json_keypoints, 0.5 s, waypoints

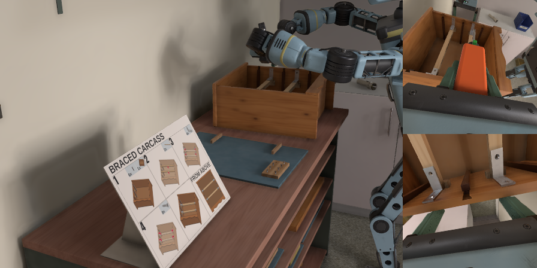R 571 -219 176, -1 0 -100, 100 -7 -1, 110. L 549 235 331, -7 -87 -49, -100 8 1, 42. Base. Camera 171 2102 750, 32 -88 -36, -94 -33 -2
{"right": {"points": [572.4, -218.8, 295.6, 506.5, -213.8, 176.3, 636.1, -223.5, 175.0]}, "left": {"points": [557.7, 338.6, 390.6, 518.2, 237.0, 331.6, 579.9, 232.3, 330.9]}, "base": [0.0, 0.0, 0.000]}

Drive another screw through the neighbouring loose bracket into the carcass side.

{"right": {"points": [572.2, -217.5, 295.6, 506.3, -211.7, 176.3, 635.8, -221.9, 175.0]}, "left": {"points": [504.5, 427.2, 403.4, 468.7, 377.5, 297.0, 520.3, 377.6, 292.2]}, "base": [0.0, -0.1, 0.000]}
